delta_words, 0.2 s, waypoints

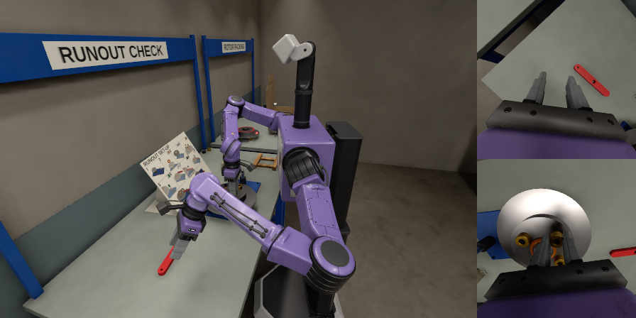R -44 573 866, 1 100 0, -26 1 -97, 26. L -203 514 491, -48 87 -14, -29 0 96, 40. Base. Camera 1551, -2 43 90, 100 4 0

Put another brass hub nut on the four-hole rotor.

R down 7 cw 11 close 9 L right 1 near 1 tipaway 0 B500500500
